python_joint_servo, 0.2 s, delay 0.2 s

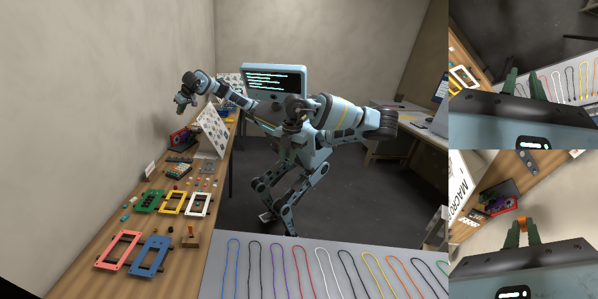R joints 161 15 -105 56 -93 110 -85, 657 -241 310, 23 -48 -85, 90 43 0, 17. L joints 19 121 41 104 124 -100 53, 433 382 252, -1 0 -100, -34 94 1, 26. Torso joints 243. Base. Camera 950 863 645, -41 -79 -46, -89 46 -1
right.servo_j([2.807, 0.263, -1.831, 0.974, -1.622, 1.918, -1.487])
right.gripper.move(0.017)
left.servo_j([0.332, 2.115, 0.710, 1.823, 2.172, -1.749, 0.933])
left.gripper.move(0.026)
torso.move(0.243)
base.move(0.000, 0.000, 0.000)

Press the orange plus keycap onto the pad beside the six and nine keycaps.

right.servo_j([2.806, 0.259, -1.832, 0.969, -1.622, 1.918, -1.489])
right.gripper.move(0.000)
left.servo_j([0.331, 2.113, 0.709, 1.821, 2.171, -1.749, 0.930])
base.move(-0.028, -0.033, -0.009)
